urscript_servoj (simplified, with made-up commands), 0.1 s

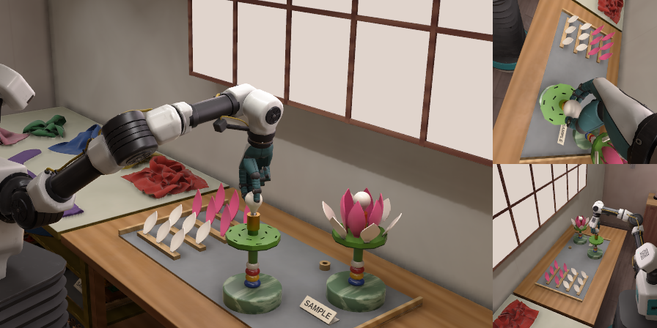R joints 5 129 71 141 -90 -67, 384 -579 282, -25 -33 -91, 54 73 -41, 33, tips 15 23 124, 24 70 125, 7 71 125, -10 41 60, -21 40 55. Torso joints 190. Base. Camera -904 -1471 915, 77 55 -33, 58 -81 1
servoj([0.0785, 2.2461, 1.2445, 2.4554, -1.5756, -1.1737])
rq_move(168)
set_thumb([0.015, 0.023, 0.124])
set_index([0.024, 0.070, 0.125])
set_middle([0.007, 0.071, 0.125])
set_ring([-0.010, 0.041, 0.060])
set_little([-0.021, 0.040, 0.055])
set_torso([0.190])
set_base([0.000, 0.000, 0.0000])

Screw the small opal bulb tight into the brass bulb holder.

servoj([0.1535, 2.1966, 1.3111, 2.3224, -1.5026, -0.6355])
rq_move(208)
set_thumb([0.016, 0.034, 0.122])
set_index([0.023, 0.064, 0.124])
set_middle([0.006, 0.065, 0.124])
set_ring([-0.010, 0.041, 0.057])
set_little([-0.021, 0.040, 0.053])
